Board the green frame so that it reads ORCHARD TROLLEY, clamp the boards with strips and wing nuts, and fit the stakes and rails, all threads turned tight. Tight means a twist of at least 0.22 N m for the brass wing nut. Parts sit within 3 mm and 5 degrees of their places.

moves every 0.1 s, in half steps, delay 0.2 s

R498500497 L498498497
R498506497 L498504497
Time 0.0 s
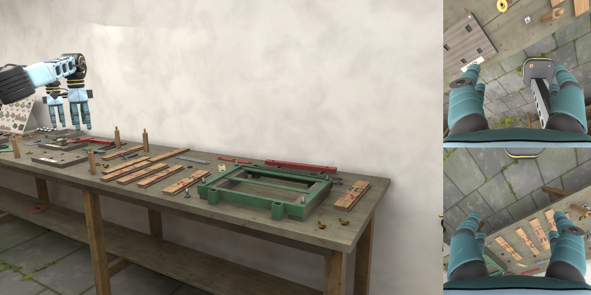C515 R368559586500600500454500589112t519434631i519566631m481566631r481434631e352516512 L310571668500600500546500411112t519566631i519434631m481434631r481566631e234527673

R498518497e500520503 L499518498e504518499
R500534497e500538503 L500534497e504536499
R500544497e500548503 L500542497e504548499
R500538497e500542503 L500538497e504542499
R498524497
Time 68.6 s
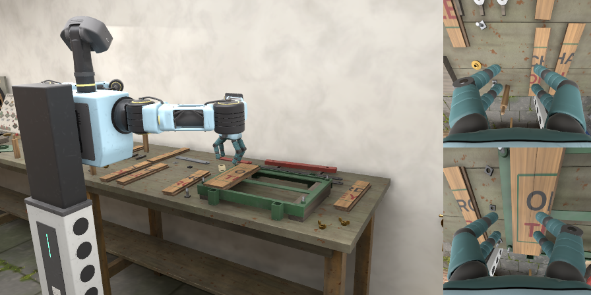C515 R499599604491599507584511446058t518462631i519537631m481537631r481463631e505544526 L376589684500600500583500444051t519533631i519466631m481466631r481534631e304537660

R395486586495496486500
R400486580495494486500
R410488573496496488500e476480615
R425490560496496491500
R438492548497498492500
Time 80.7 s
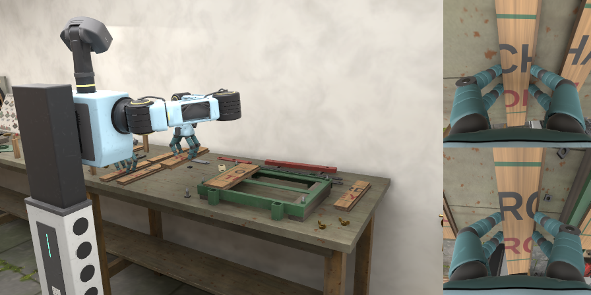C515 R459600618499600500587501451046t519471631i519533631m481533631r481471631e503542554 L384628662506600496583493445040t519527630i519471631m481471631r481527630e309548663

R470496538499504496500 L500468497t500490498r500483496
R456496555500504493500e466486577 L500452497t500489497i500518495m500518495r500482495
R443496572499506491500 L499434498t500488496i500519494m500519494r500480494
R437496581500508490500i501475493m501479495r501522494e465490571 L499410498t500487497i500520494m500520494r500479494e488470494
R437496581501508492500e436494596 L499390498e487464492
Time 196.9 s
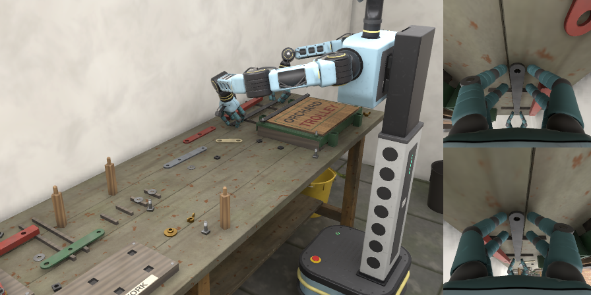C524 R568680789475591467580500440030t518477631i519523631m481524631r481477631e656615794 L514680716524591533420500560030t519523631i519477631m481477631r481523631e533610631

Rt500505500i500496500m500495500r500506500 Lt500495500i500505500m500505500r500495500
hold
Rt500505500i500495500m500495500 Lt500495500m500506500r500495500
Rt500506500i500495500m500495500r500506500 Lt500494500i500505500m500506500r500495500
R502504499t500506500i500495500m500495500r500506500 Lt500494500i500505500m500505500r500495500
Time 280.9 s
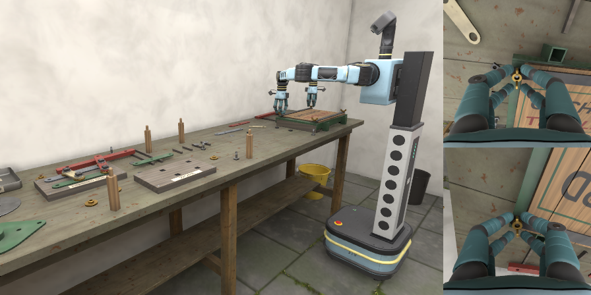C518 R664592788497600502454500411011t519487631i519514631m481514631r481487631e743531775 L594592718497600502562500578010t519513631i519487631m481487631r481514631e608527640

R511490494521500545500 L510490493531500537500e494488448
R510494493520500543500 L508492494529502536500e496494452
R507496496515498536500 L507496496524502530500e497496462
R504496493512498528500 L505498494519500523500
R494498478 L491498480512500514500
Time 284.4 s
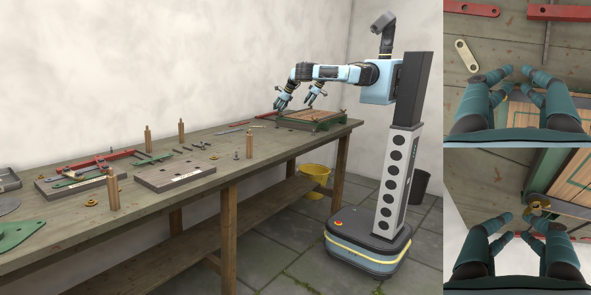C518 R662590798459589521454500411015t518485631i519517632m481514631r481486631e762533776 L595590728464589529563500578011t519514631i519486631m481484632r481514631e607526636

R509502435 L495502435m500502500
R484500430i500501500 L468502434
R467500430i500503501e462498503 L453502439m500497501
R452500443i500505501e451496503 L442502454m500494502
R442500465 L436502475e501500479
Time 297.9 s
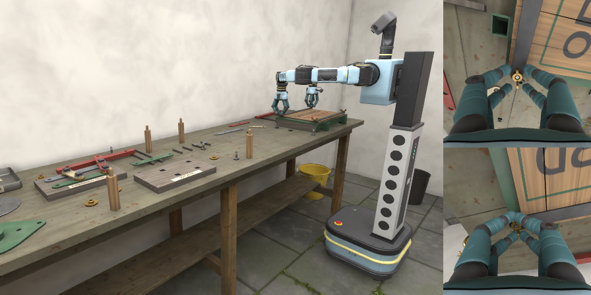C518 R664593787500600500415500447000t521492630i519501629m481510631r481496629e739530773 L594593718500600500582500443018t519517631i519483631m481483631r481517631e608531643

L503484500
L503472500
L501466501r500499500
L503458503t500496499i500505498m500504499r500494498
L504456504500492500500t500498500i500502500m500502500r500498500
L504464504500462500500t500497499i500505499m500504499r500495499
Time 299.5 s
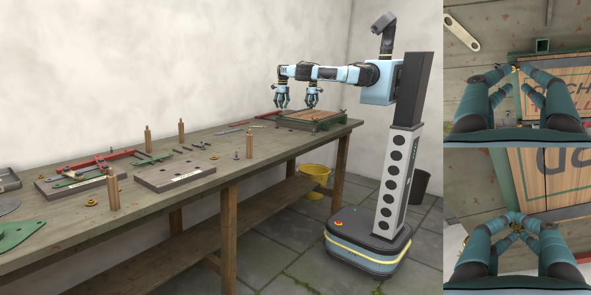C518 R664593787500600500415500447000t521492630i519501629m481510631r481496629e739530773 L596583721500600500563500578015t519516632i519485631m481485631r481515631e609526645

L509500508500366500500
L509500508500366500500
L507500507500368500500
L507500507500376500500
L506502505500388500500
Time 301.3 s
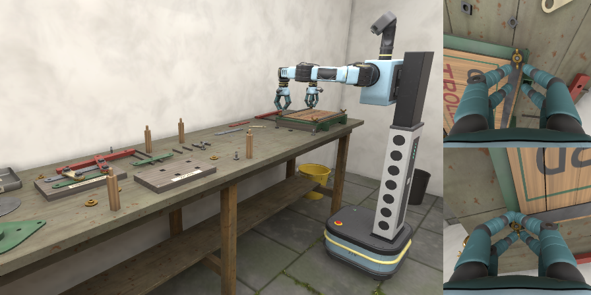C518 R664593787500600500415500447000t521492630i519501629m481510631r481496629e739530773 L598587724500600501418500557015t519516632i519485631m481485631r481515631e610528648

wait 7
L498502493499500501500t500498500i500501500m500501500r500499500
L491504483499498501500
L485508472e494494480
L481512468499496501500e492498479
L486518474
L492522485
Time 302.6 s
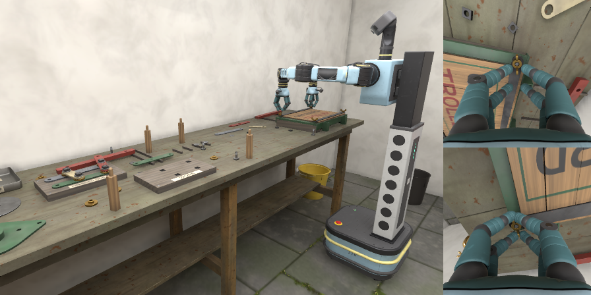C518 R664593787500600500415500447000t521492630i519501629m481510631r481496629e739530773 L595588719500600500417500556012t519514632i519486631m481486631r481514631e609527645

L498524493
L500520497t500494500i500505500m500505500r500495500
hold
L503506500t500493499i500506500m500505500r500495500
Lt500494499i500506500m500505500r500495500
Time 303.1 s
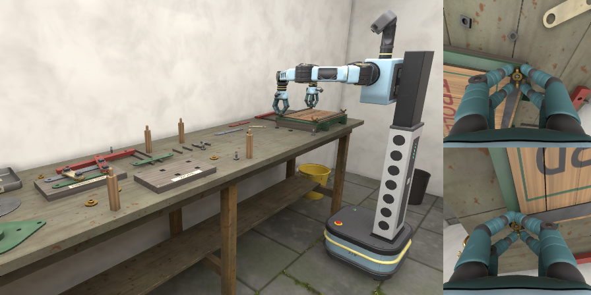C518 R664593787500600500415500447000t521492630i519501629m481510631r481496629e739530773 L594592718500600500417500555005t519510632i519489631m481489631r481511631e608529643

L503500500500506500500t500499499i500506500m500505500r500495500
L503500500500542500500t500498499i500502499m500501499r500498499
L503500500500580500500t500490495i500514493m500512494r500487493
L501500501500606500500t500482491i500526484m500523486r500474484
L501500501500612500500t500479488i500534477m500529480r500466477
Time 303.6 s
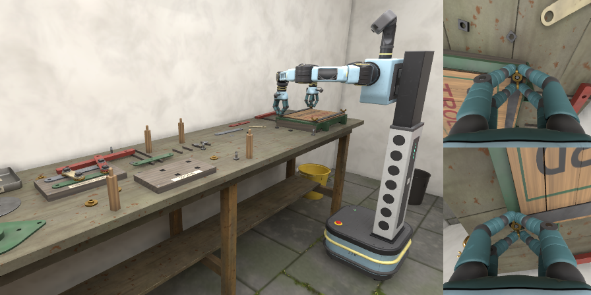C518 R664593787500600500415500447000t521492630i519501629m481510631r481496629e739530773 L594593718499600500429500570000t519507631i519491632m481493630r481510632e608529643

L504498501500606500500i500534476m500527482
L504498501500598500500t500483490i500534477m500525483
L504498501500588500500
L504498501500578500500
L504498501500568500500m500524484
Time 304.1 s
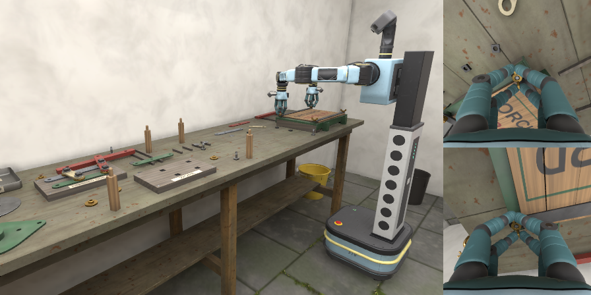C518 R664593787500600500415500447000t521492630i519501629m481510631r481496629e739530773 L594593718500600500494500600000t519503629i519489632m481497629r481511632e608530643

L504498498500556500500
L506498500500540500500t499488493i500536476m500522485
Lt499489493m500520487
Lm500518488r500462476
hold
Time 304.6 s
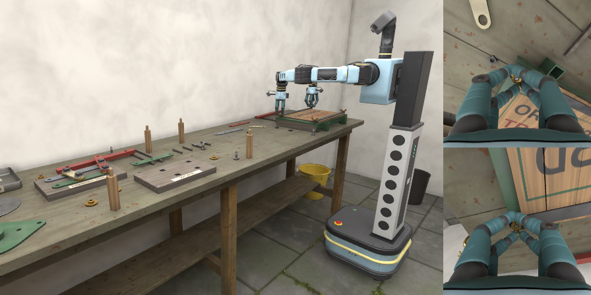C518 R664593787500600500415500447000t521492630i519501629m481510631r481496629e739530774 L594593718499600501529499596000t519497626i519489632m481499628r481514632e608530643

Li500536476
hold
R503498506501510501500 Lm500518489
R503498506501528501500 Lm500517489
R503498506501542501500 Lr500462475
R504498507503546500500i500478483
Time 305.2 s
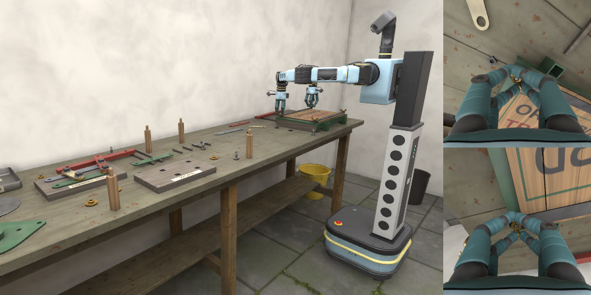C518 R664593787500600500413500451000t521493630i519499628m481510631r481496629e739530774 L594593719499600501530499595000t519497626i519489632m481499629r481514632e608530643

R506498508501538499500r500525482 Li500537475
hold
Lm500517490
hold
Lm500516490r500461475
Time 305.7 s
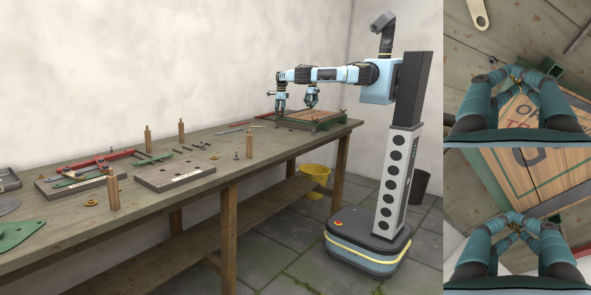C518 R663593787500600500404500472000t521492630i519501628m481511632r481497629e739530773 L594593719500600501530499595000t519497626i519489632m481499629r481514632e608530643

Ri500476483
Rr500524483 Lt500492495i500529483m500512493r500469483
Rt498515492i500484490m500474485r500516489 Lt500497499i500511496m500504498r500489496
Rt498503498i500500499m500490495r500500498 Lt500501500i500499500m500499500r500501500
Rt498494501i500512503m500502499r500489502 Lt500503500i500497500m500497500r500503500
Rt498492501i500512503m500503499r500487503 Lt500505500i500496499m500495500r500504499
Rt497491501m500503499r500487503 Lt500511503i500496499m500489501r500504499
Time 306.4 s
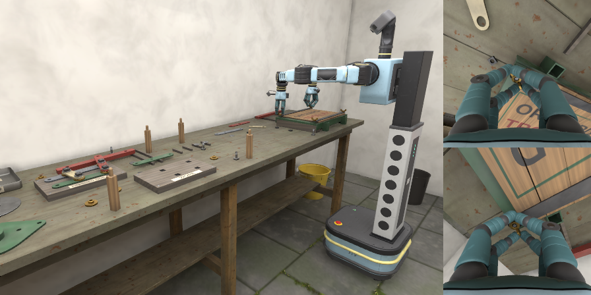C518 R663593787500600500404500473000t521493630i519505629m481513632r481495628e739530773 L594593718500600501531499595000t519498626i519486633m481497629r481517633e608530643

Rt497489502r500494501 Lt500515504i500497498r500502498
Rt498488502 Lm500492502r500499499
R504500507t498489502m500499499 Lt500506502i500502499m500496501r500495499
R503492503t499495501i500501500m500497499r500501500 L501496501t500502501i500503500
R503480497t500502499i500496498m500495498r500503499 L501490499i500504500
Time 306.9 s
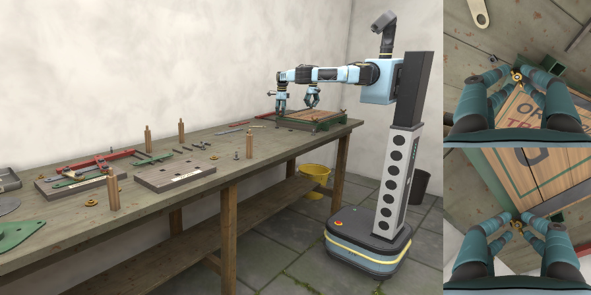C518 R664593788500600500404500473017t518481631i519514631m481518631r481484631e739530773 L595593718500600500531500595017t519514630i519481631m481486631r481519631e608530643

R503466497t501509497i500489495m500489496r500510496 L503478497i500505499
R506458497t501514495i500482492m500483493r500517493 L503468497i500506499
R514458491500492500500t500513496i500484493m500483493r500517493 L504462498
R522462485500480500500t500507498i500492496m500490496r500510496 L503462500497500500500i500502499r500499500
R523474481500452500500t500495503i500513505m500508504r500490504 L501468499i500499500
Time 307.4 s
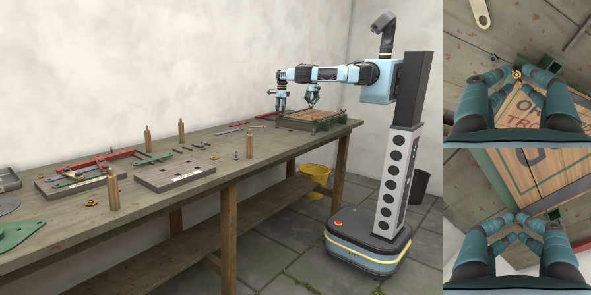C518 R664586787500600500404501472000t519490628i519502626m481507627r481495627e740527774 L595588718500600500531500595012t519515631i519486631m481486631r481516631e608528642

R523486481500428500500 L501474499
R522494482500410500500
R525498482500402500500
R526498481500398500500
R529498478500398500500
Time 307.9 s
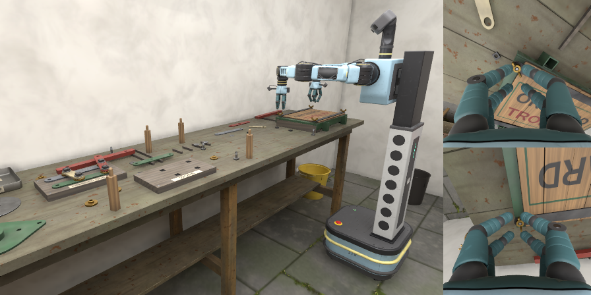C518 R669583784500600501429500430012t519486631i519514631m481514631r481486631e745526775 L595584718500600499531501595013t519515631i519485631m481486631r481515631e608527643

R530498476500398500500m500501500
R532500475499400499500
R533500474499398499500
R535500472499398499500
R539500471499398501500
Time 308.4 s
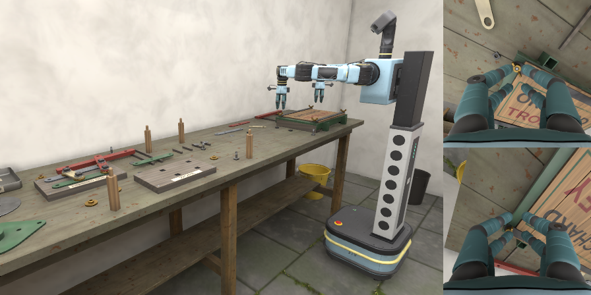C518 R675583779500600500495500400013t519485631i519515631m481515631r481485631e752527776 L595584718500600499531501595013t519515631i519485631m481486631r481515631e608527643

R540500469499398501500
R540500469500398500500
R537500472500400500500
R533500474500400500500
R530500476500398500500
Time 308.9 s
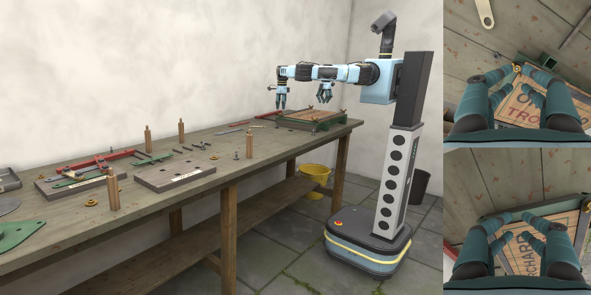C518 R683583773499600500564500423013t519485631i519515631m481515631r481485631e760527777 L595584718500600499531501595013t519515631i519485631m481486631r481515631e608527643

R528498479500398500500e518496498
R528498479500398500500e516496498
R526498478499398499500e520496499 Le502494507
R528500477499398499500e516500498
R528500477500398500500
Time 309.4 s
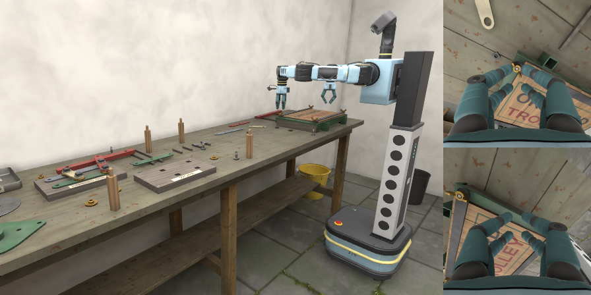C518 R689583768500600499600500494013t519485631i519515631m481515631r481485631e765527776 L595584718500600499531501595013t519515631i519485631m481486631r481515631e608527643

R529500478500398500500
R530500476500400500500
R530500476500400500500
R530500476500404500500
R526500478500412500500
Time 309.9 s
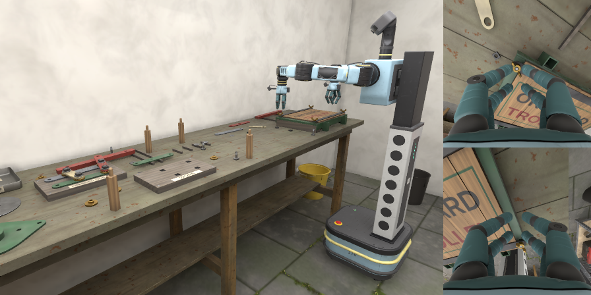C518 R694584764500600499582500557013t519485631i519515631m481515631r481485631e770528776 L595584718500600499531501595013t519515631i519485631m481486631r481515631e608526643

R523500481500426500500
R519500485500440500500
R514498488500456500500
R510498493499470499500e501492499
R505498494e497492500
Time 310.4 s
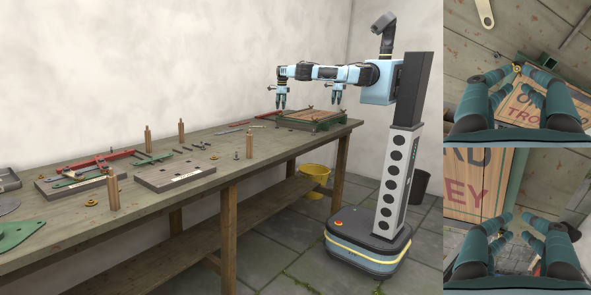C518 R699584761500600500542500591013t519485631i519515631m481515631r481485631e774529775 L595584718500600499531501595013t519515631i519485631m481486631r481515631e608526643

hold
R503500497500498500500
R501500499
hold
hold
hold
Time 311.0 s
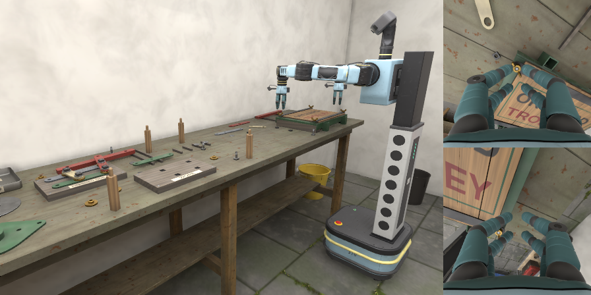C518 R700584760501600499536501593013t519485631i519515631m481515631r481485631e775528775 L595584718500600499531501595013t519515631i519485631m481486631r481515631e608526643

hold
L501498496
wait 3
B499500500
B490500501
B475501503
L504496493 B461502505
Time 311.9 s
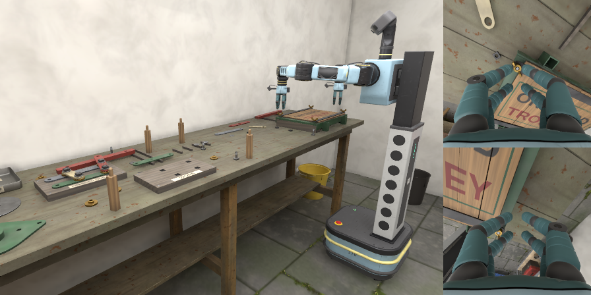C518 R700584760501600499536501593013t519485631i519515631m481515631r481485631e775528774 L595584717500600499531501595013t519515631i519485631m481486631r481515631e609526642

B455502506
B459502505
B472502503
hold
hold
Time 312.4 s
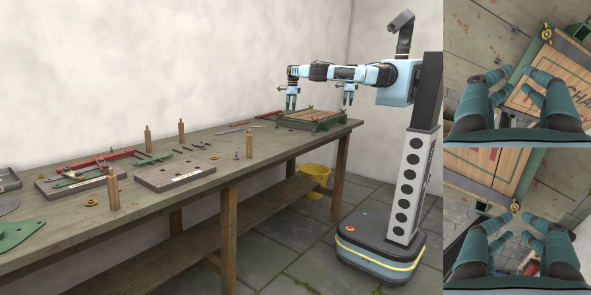C518 R713583742500600500534500594013t519485631i519515631m481515631r481485631e786528760 L609583698499600500529501596013t519515631i519485631m481486631r481515631e623526625

hold
hold
hold
L508492491
hold
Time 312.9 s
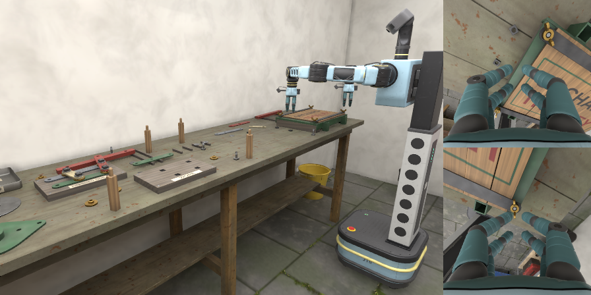C518 R711584744501600499534501594013t519485631i519515631m481515631r481485631e786528760 L607584700500600499529501596013t519515631i519485631m481486631r481515631e622526625

hold
hold
hold
hold
hold
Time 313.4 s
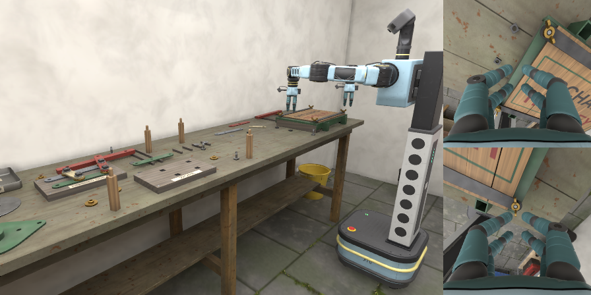C518 R711584744501600499534501594013t519485631i519515631m481515631r481485631e786528760 L607584700500600499529501596013t519515631i519485631m481486631r481515631e623526625

hold
R503506497
R504512496501502501500
R505516494
R505514494501502501500
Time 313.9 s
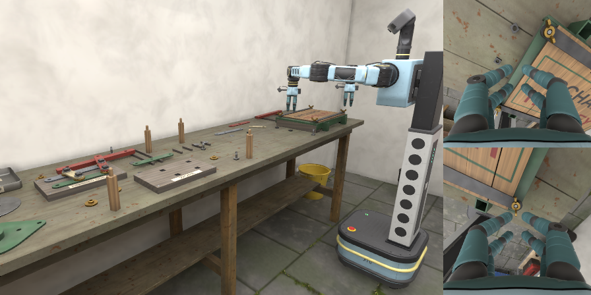C518 R712585744501600499534500594013t519485631i519515631m481515631r481485631e787528760 L607584700500600499529501596013t519515631i519485631m481486631r481515631e623526625

R504510496
hold
hold
hold
hold
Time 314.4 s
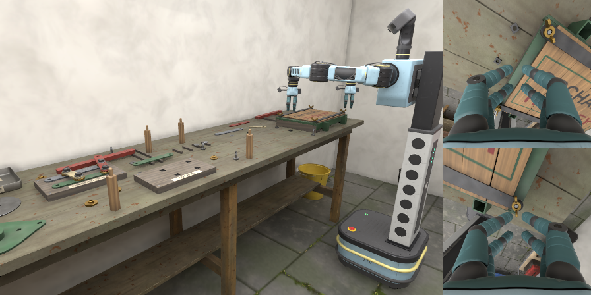C518 R712587743500600500535500594013t519485631i519515631m481515631r481485631e787529760 L607584700500600499529501596013t519515631i519485631m481486631r481515631e623526625

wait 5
R492502500t500501500i500497499m500497499r500503499
R483504503t500504498i500492497m500492497r500508497
R471510508500498500500t500501499i500497499m500498499r500502499
R466512509t500499501i500502501m500501501r500498501
R472518506
R483522503501498501500
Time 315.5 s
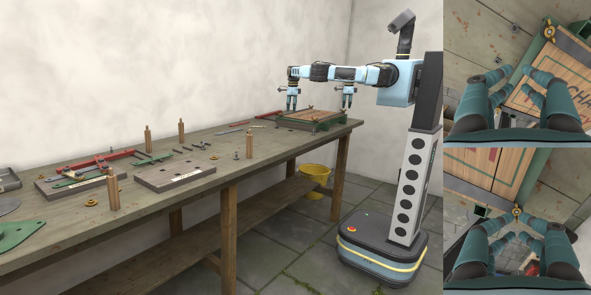C518 R708589745500600500534500594009t519486631i519512630m481512630r481488630e783529761 L607584700500600499529501596013t519515631i519485631m481486631r481515631e623526625

R494522500
R499520499t500505500i500496500m500496500r500504500
R501512499i500495500
Rt500506500i500495500m500495500r500505500
Rt500506500i500495500m500495500r500505500
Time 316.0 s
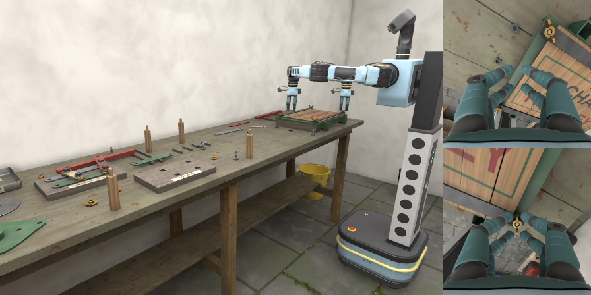C518 R706593745500600500534500594004t519490631i519511631m481510631r481489631e781531761 L607584700500600499529501596013t519515631i519485631m481486631r481515631e623526625

Rt500505500i500495500m500495500r500504500
Rt500502499i500499500m500499500r500501500
Rt500509495i500487494m500487494r500512494
Rt500517490i500476485m500476485r500523486
R501500499500506500500t500522486i500468478m500468478r500530479
R501498499500532500500t500521487i500470479r500529480
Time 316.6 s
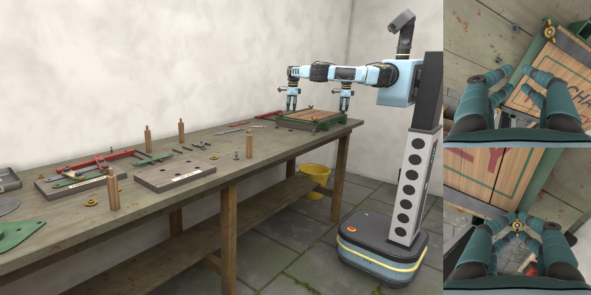C518 R706593745500600500533500594000t519493631i519508631m481508631r481493630e781531761 L607584700500600499529501596013t519515631i519485631m481486631r481515631e623526625

R501498499500562500500t500521488m500470480r500528481
R501498499500578500500i500472481r500527482
R501498499500578500500t500523487i500475483m500467478r500524484
R501498499500556500500t500525486i500478486r500520487
Ri500479484r500523483
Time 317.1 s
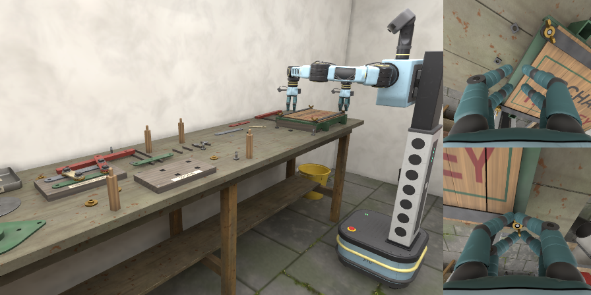C518 R706593746500600500565500576000t520492631i519500627m481513632r481498628e781531761 L607584700500600499529501596013t519515631i519485631m481486631r481515631e623526625

Ri500480485
hold
Ri500479486
hold
Rt499520489i500482488m500467480r500521486 L501498490t500510500i500490500m500490500r500510500
Rt499510494i500494496m500480489r500508494 L501494482500502500500
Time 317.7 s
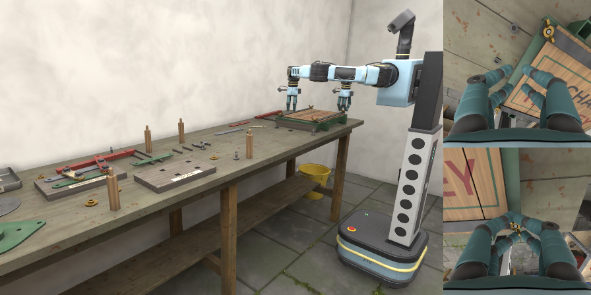C518 R706593746500600500575500566000t520492631i519500627m481513632r481498629e781531761 L608584700500600499529501596014t519515631i519485631m481485631r481515631e623526625

R500496492t499498499i500509503m500496497r500493501 L499486463500506500500r500508500
R500488492t499493500i500514504m500502499r500487502 L500478442501512499500
R501476490i500513504r500486503 L498468415501516499500
R501464490t499494501m500500499r500491502 L500460392501520499500
R503452494t498497501 L499454378500522500500
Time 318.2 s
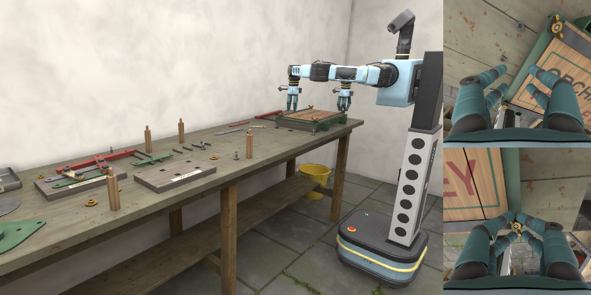C518 R706591746500600500575500566009t520486631i519511630m481517632r481488630e781531761 L607581692500600499534501594033t519524631i519476631m481476631r481524631e621525616

R501444499t499499500r500499500e496474499 L499452373500524500500
R501438501t499501500 L501454377499524499500
R500436500r500501500 L501456383499522499500
R501442499t500501500 L501460397499518499500
R501456499 L500466412499516499500
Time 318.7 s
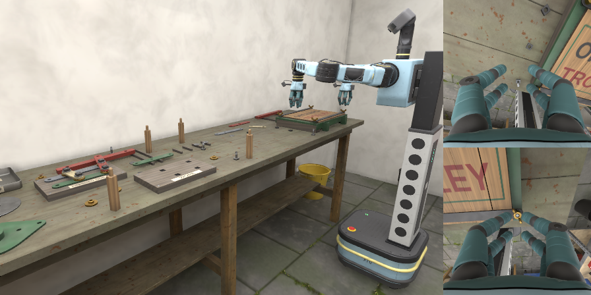C518 R706579745500600500575500566014t518485631i519515631m481515631r481485631e781526761 L607571665499600501550500586033t519525631i519475631m481476631r481524631e623524592

R503474500 L501476435499512499500
R501488501 L502482455499510499500
L502490474
L501494487
hold
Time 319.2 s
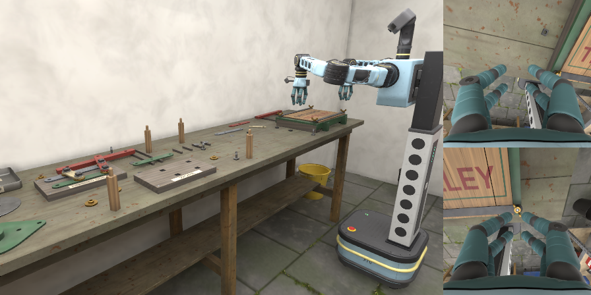C518 R706574745500600500575500566014t518485631i519515631m481515631r481485631e781525761 L607567654500600501557500582033t519525631i519475631m481476631r481524631e627524580

hold
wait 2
B500502500
B500506500
B499510500
B498515500
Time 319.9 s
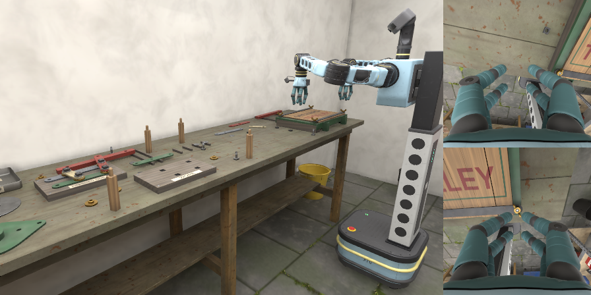C518 R706574745500600500575500566014t518485631i519515631m481515631r481485631e780525760 L606566653500600500557500582033t519525631i519475631m481476631r481524631e626524579

B498519500
B498523500
B498527500
B498531500
B497534500
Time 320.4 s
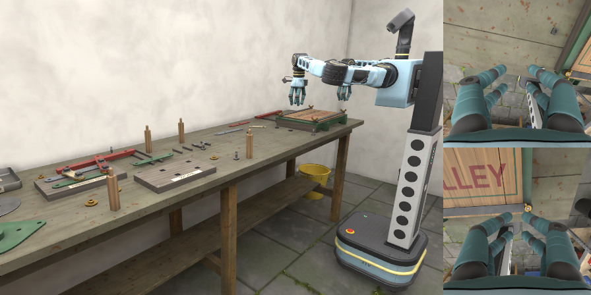C518 R699574736500600500575500566014t518485631i519515631m481515631r481485631e773525752 L599566644500600500557500582033t519525631i519475631m481476631r481524631e620524571

B497538500
R501498496 B496542500
B496546501
B496549501
B496552500
